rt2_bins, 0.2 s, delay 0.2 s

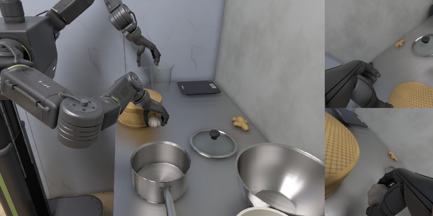R 502 -112 70, 1 0 -100, 98 17 1, 44, tips 13 11 104, 18 67 105, 3 68 105, -11 64 102, -23 64 91. L 493 55 250, 0 0 -100, -98 -17 0, 60, tips 12 -3 104, 18 -75 105, 3 -75 106, -10 -76 102, -23 -75 91. Camera 405 -885 570, 14 86 -49, 99 -15 2

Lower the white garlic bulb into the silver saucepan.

0 128 128 128 128 128 128 164 128 128 128 128 128 128 128 128 128 128 128 128 128 128 128 128 128 128 128 128 128 65 128 128 128 128 128 128 128 128 128 128 128 128 128 128 128
